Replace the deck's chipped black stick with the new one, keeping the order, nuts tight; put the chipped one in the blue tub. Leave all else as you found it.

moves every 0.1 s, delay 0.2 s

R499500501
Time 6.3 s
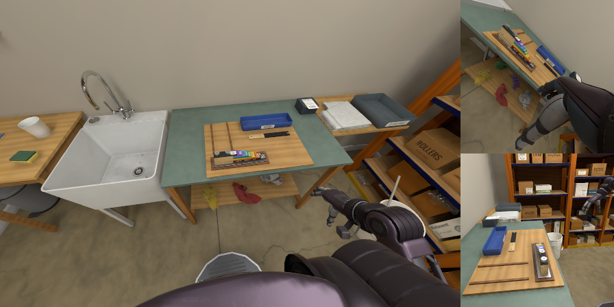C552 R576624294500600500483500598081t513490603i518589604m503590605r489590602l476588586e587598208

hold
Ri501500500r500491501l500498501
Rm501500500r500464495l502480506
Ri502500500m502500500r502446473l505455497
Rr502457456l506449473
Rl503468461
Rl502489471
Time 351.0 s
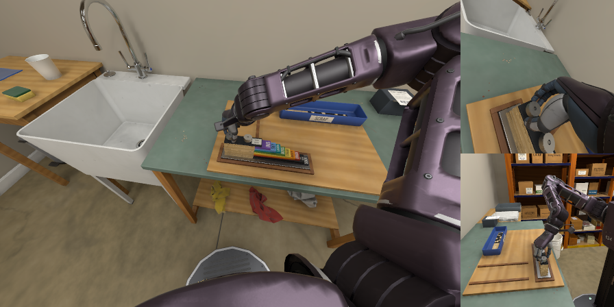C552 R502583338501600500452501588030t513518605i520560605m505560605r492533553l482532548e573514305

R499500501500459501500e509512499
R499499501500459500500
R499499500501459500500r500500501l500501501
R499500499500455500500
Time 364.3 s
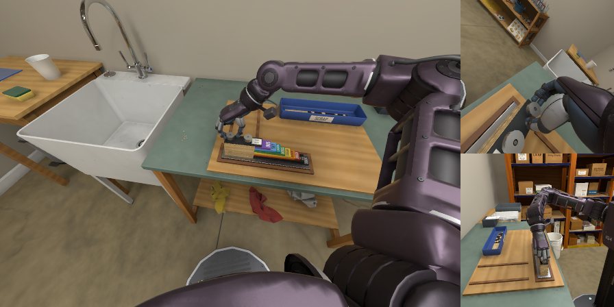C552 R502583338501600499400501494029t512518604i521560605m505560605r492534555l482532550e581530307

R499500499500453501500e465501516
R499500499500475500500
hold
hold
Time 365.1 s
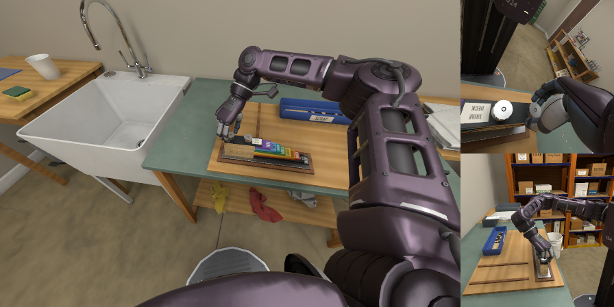C552 R502583338500600499431499428029t512518604i521559605m505560605r492534555l482532550e567535316

R499500498501503500500t501501500m500499500
R499499499500511500500t501509498i500495499m500496499r500500499l500500499
R499499499500522500500t502518495i499492498m500493497r500500497l501500498
R499500499500536500500t503523492i498490497m499490496e527492486
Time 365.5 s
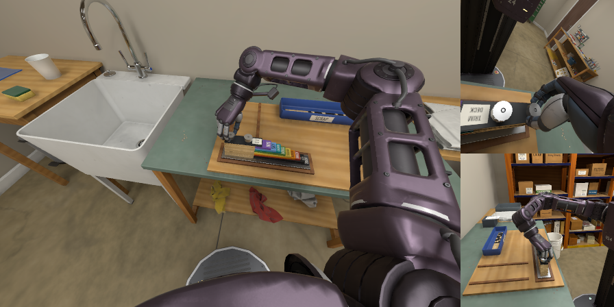C552 R502583338500600500428500431022t512521605i520556605m505556606r492534555l482532550e567535315

R499500499500547500500t502515496i498494498m499493497l501500498
R499499499500553500500r500500498l501500498e528477478
R499499500500553500500t502515496i499493498r500500498
R499499500500545500500t502517494i499491497m500491496r500500498l500500498
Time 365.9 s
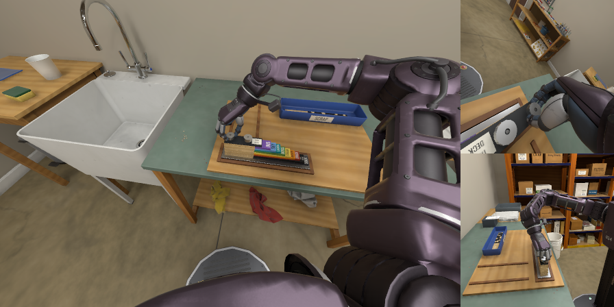C552 R502583338501600500400501490019t512523604i520555605m505556605r492534552l483533547e579529308

R499499499500536501500t502519493i499490497m500490496r500500498l500500498e503480489
R499499499500533500500t502520493r500500498l500500498e503493495
R499499500500532500500r500500498e500497499
R499499500500532500500i498490497l500501499
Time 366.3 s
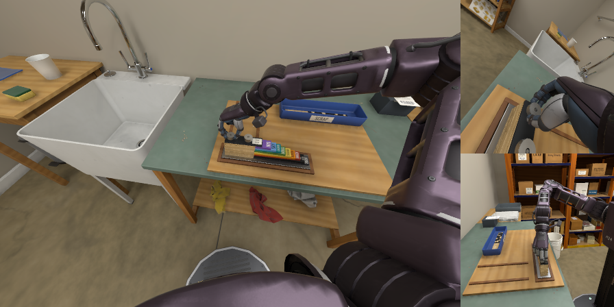C552 R502583338500600500409500541019t512524604i520554605m505556605r492533550l483533545e581520303

R500499500500532500500t502513496i499493498m500493497r499501499l500501499
R500499500500532500500
R500499500500532500500t502515495i499492497m500491496l500501499
R500499500500532500500t502513496i498493498m500492497r500501499
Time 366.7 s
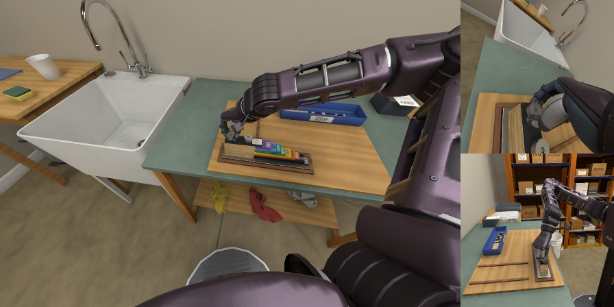C552 R502583338500600499437500578019t512524604i520555605m505556605r492534548l482533544e580518304

R500499500500532500500e477490507
R500499499500532499500r500501499l500501499
R500499499500531499500t501516495i498492498m499492497r500501499e469485505
R500499499500531500500t502518494i498490497m499491496e466481502
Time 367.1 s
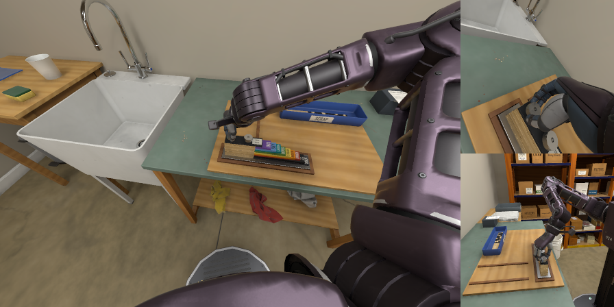C552 R502583338500600500484500599020t513524604i520555605m506556605r492535547l482534543e569514307

R500499499500532500500t502516495i499492498m499492497r500501500e460474497
R500499499500532500500t502518494i499491497m499491496e458476495
R501499499500532499500t503520493i498490497m500490496e458477492
R501499499500532499500e460483492
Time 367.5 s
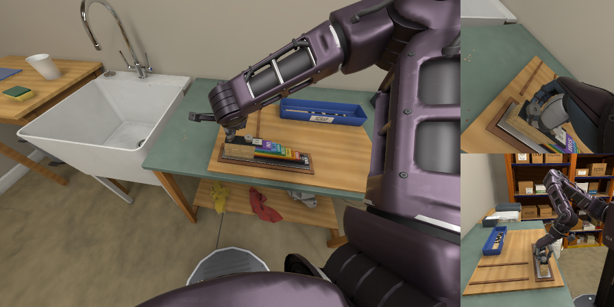C552 R502583338500600499524501597019t511524604i520554605m505555605r492536547l482535542e558507307

R501499499500530500500t505520493m500491497
R501499499500522500500t506520493
R501499499500515500500
R501499498500512500500e490499500
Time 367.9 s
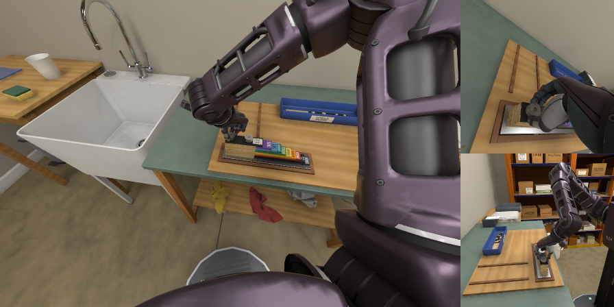C552 R502583338500600500563500577018t509524604i520554605m506555605r492536547l482535542e543501305

R501499498500511500500e489497498
R501499498499510500500e488496496
R501499498499510500500t508520493
R501499498500511500500e491499498
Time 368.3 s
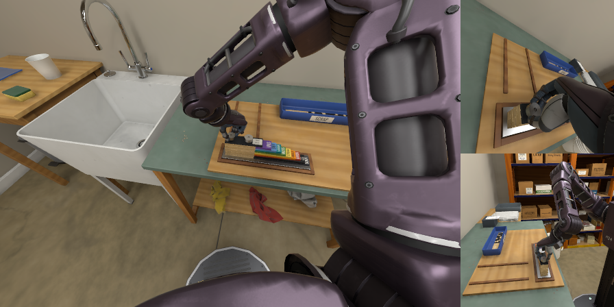C552 R502583338500600500576500565018t509524604i520554605m505555605r492536547l482535542e537501305

R501499499500511500500
R500499499500497500500
Rt509521493
hold
